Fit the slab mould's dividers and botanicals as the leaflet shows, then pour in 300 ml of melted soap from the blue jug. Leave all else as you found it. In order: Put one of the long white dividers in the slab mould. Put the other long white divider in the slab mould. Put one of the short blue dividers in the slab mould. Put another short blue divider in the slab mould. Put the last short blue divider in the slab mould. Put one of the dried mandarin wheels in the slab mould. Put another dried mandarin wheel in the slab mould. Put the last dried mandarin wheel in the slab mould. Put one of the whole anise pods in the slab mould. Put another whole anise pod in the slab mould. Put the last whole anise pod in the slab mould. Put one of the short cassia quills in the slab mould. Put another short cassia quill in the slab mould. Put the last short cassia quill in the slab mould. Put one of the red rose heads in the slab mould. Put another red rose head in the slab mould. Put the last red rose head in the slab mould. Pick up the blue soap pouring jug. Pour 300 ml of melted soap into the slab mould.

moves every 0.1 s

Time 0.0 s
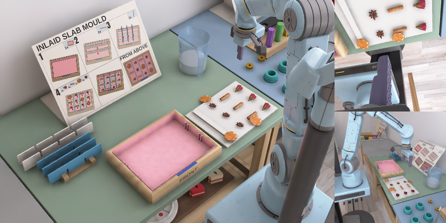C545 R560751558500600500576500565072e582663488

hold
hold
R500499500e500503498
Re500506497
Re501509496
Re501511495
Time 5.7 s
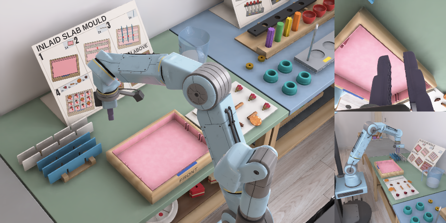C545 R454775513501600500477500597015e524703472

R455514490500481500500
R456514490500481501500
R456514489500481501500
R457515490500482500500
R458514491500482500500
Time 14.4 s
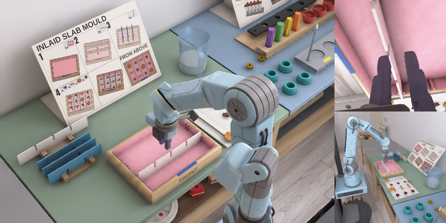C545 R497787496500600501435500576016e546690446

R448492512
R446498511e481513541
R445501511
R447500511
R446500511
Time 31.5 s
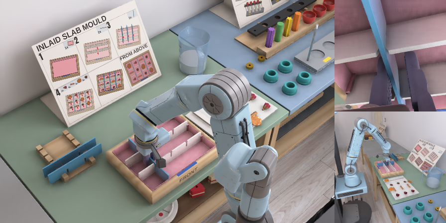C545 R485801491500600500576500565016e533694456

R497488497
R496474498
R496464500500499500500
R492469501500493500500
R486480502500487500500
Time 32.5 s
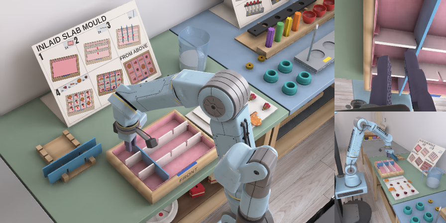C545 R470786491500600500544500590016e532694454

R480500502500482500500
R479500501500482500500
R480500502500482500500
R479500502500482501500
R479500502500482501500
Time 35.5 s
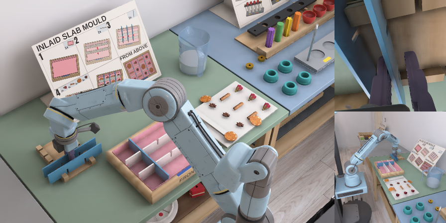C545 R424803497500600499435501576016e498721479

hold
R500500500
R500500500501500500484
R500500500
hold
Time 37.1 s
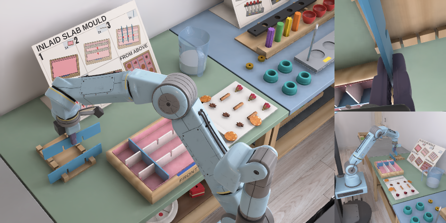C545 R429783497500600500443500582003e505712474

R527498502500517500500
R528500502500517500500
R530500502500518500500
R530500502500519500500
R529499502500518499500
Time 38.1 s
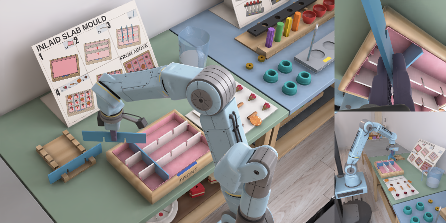C545 R461783500500600500509500600003e526698463

R529499502500518500500
R529500502500518500500
R528500502500517500500
R529500502500518499500
R529500502500518499500
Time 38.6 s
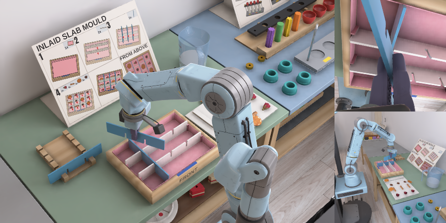C545 R477783501500600500542500591003e535694456

R529500502500517500500
R530500502499518500500
R529500502499518500500
R525502502500517500500
R520505502500516500500
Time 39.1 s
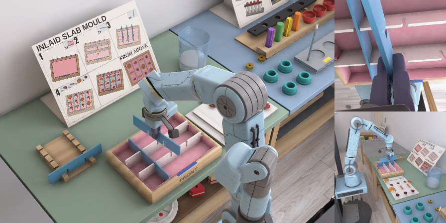C545 R492783502499600500570501572003e541691450

R515510502500510499500
R510514501
R505509500500500500500
hold
R500500500
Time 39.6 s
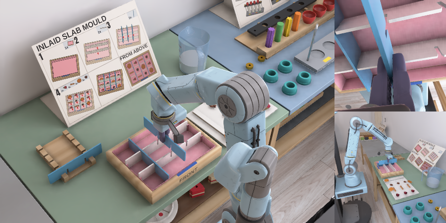C545 R497787502500600500576500565003e542691450

hold
hold
hold
R500505500
R500510500
R500512500
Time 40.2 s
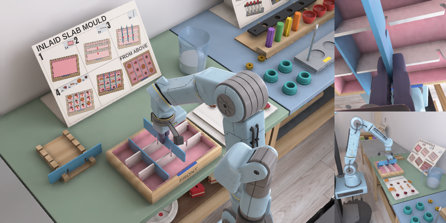C545 R497789502500600500576500565003e541692451

R500512500
R500513500
R500513500
R500513500
R499515500
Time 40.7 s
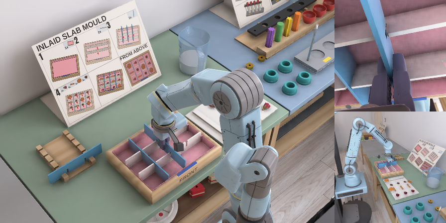C545 R497797502500600500576500565003e539693455

R499515501
R499511501500500500510
R499506501
hold
hold
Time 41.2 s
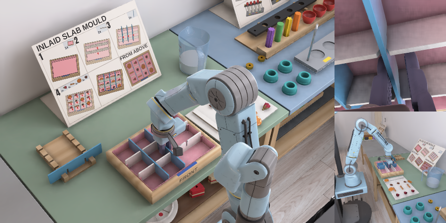C545 R497802502500600500576500565016e537694458

hold
hold
R499495499
R497488497
R496475497
R496464498500499500500
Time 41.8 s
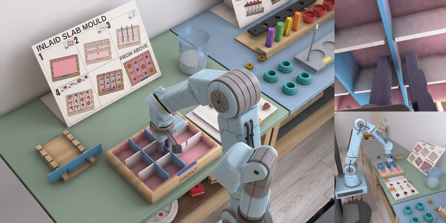C545 R496796501500600500576500565016e539693454

R491469498500494500500
R485481497500488500500
R480491496500484500500
R478496494500482500500
R476499495500481500500
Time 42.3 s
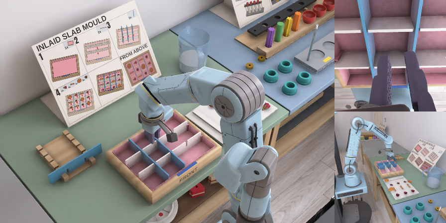C545 R487786499500600500559500581016e539692451

R477500495500482500500
R476500495500482500500
R476500494500482500500
R476500494500482500500e492505511
R477500495500482500500
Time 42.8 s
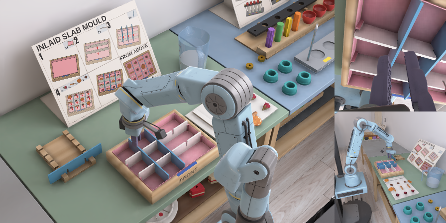C545 R474785496500600500528500596016e534694456

R477501495500482500500
R476500494500482501500
R476500494500482501500
R477500495500482500500
R477500495500482500500
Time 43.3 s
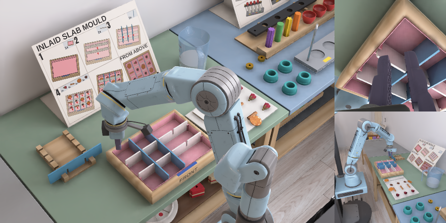C545 R462786493500600500493500600016e527697462

R476500495500481500500
R476500494500481500500
R477500495500482500500
R476500494500482501500
R477500494500483500500
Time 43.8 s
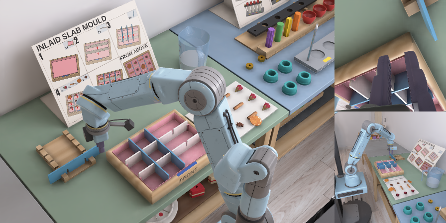C545 R450786490500600500462500592016e520702466

R477500495500482500500
R477500495500483500500
R483500497500487500500
R489500497500491500500
R495500499
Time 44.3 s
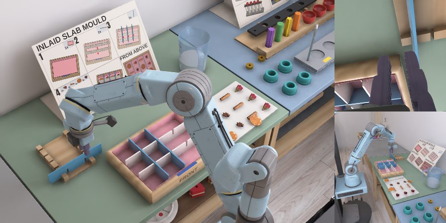C545 R438785488500600500435500576016e513706470

hold
R500500500
hold
R499501500
R493506501
R487512503
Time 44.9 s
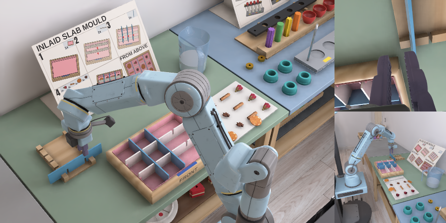C545 R437787488500600500435500576016e511707470

R483521504
R482528504
R487531503
R495528501
R497519502
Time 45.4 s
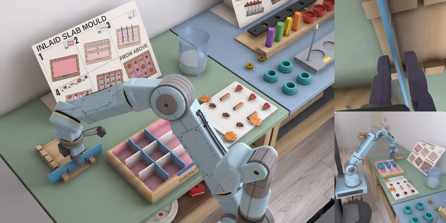C545 R430801489500600500435501576016e502715475

R497509504
hold
hold
R500500500500500501484
hold
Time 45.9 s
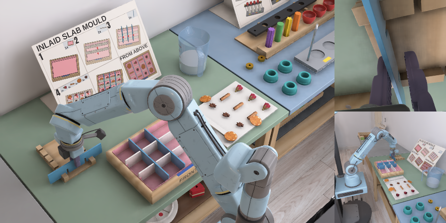C545 R429803490500600500435500576015e501717476

hold
hold
hold
hold
hold
hold
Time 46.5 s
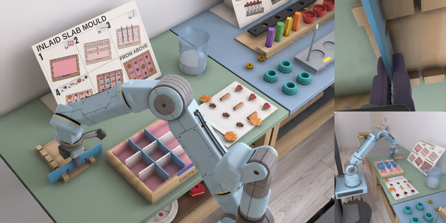C545 R429803491499600500435500576003e501717476

R500491500
R500481500
R500470500
R501463500
R507464501500503500500
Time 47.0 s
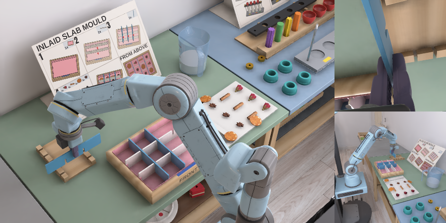C545 R429789491499600500436500577003e505713473

R515471504500507500500
R522483507500512499500
R527493507500516499500
R530498508500518500500
R532499509500518500500
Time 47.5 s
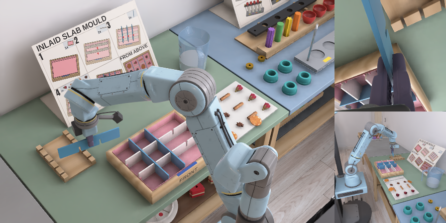C545 R443782494499600500458499591003e515705469

R532500509500517500500
R533500509500518500500
R533500509500518500500
R532500509500518500500
R532500509500518500500
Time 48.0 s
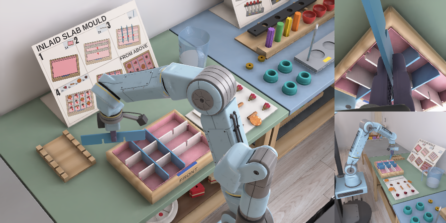C545 R461782499499600500492500600003e526699464

R532500509500518499500
R532500509499517499500
R532500508499517500500
R532500509500518500500
R532500509500518500500
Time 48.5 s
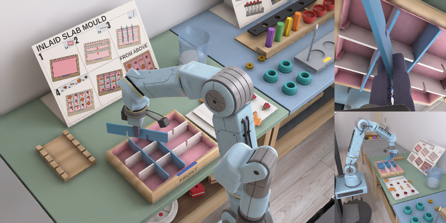C545 R479783504499600500526500597003e534695458

R532500509500517500500
R532500509500518500500
R532500508500518499500
R533500509500518499500
R532500509500518500500
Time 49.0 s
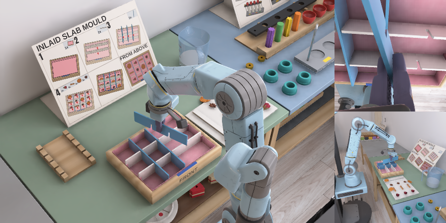C545 R496783509500600500557500582003e541692454

R531500509500518500500
R528502508500517500500
R524505506500516500500
R517511505500510500500
R510514503
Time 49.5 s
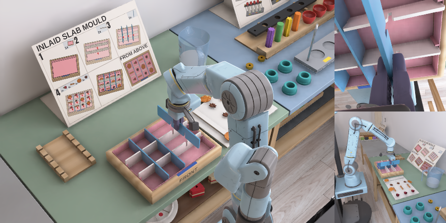C545 R509786513499600500576501565003e544692452

R505510501
hold
hold
hold
R499505500
R499510501
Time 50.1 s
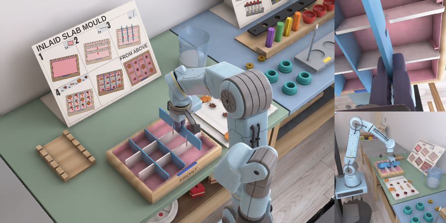C545 R510788513499600500576500565003e544692454

R500512501
R500513500
R500513500
R500513500
R500514500
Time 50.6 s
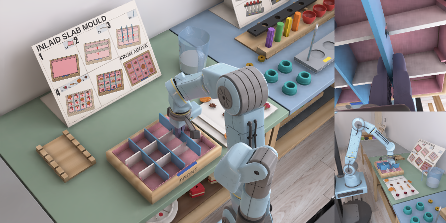C545 R510795513499600500576500565003e543693457

R499516501
R498515502
R498512502500500500510
R498507502
R499504501
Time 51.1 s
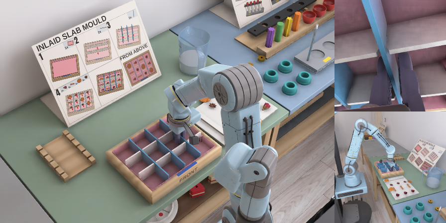C545 R509802513500600499576501565015e541695462

hold
hold
hold
R499496498
R497489497
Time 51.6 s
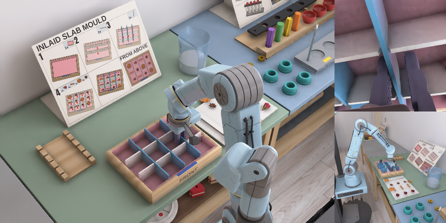C545 R509801512499600500576501565016e541694461

R498476498
R501466500500501500500
R508468500500506500500
R514479500500511500539
R517490500500514500500
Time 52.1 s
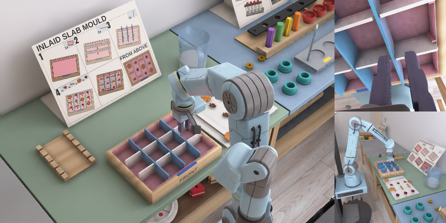C545 R513787512499600501583500556019e545691452

R519496500499516500500
R520500500499517500500
R521501500500518500500
R521501500500518500500
R521501501500518499500
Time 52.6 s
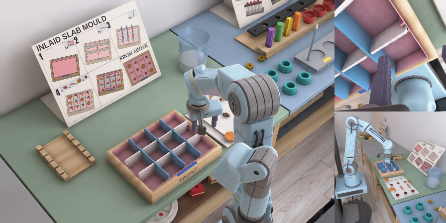C545 R524787512499600500597501526055e548691448

R520502500500517499500
R520502500500517500500
R524504500500516500500
R528506500500514500500
R525506500500510500500
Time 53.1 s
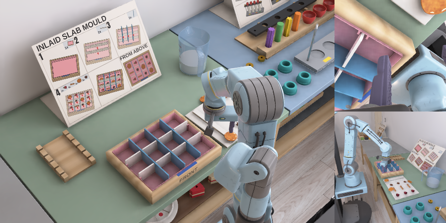C545 R536788512500600500600500499055e550690447

R519505500500507500500
R510503500
hold
hold
R500500500
R501501501
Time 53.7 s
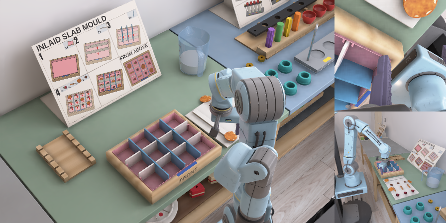C545 R541790512500600500600500492055e551690447

R504505505
R507510511
R511518518
R513524522e502508535
R510526517e502508531
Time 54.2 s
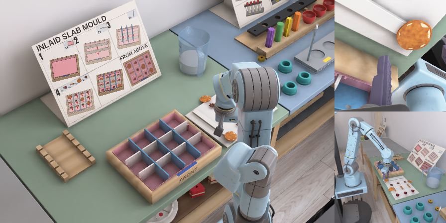C545 R546799521500600500600500492055e551692458

R507524508
R504517501
R504510500
R502504500
hold
